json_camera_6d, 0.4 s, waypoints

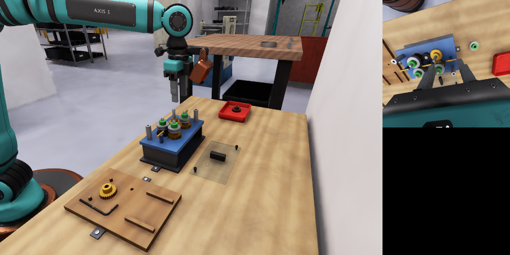R -40 -110 680, 0 87 50, 42 -45 79, 54. Camera 412, 0 -87 -49
{"arm": {"position": [-0.040, -0.110, 0.680], "rotation": [-0.908, -0.210, 0.363, 0.419, -0.450, 0.789], "gripper": 0.054}}

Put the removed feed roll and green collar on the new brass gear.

{"arm": {"position": [0.016, -0.141, 0.765], "rotation": [-0.908, -0.210, 0.362, 0.419, -0.452, 0.788], "gripper": 0.054}}
